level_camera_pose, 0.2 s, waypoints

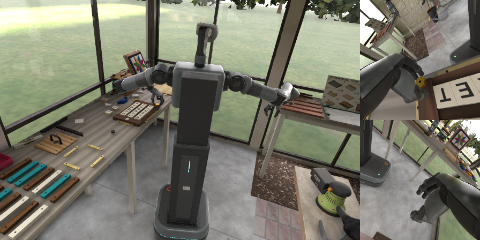R 776 806 1538, 2 100 -1, -94 2 34, 44, tips 17 17 124, 26 77 125, 6 77 124, -13 40 67. L -126 847 1674, -1 100 -1, -99 -1 10, 35, tips 17 -21 123, 26 -73 124, 6 -73 124, -13 -40 67. Base. Camera 1744, 4 51 86, 100 -8 0
R694701635502600499406502534044t500500500i500500500m500500500r500500500 L469712668499600499401499510035t500500500i500500500m500500500r500500500 B500500500

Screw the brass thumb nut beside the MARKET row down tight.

R694702635502600499406502534044r500500499 L469712668499600499406499466035r500500499
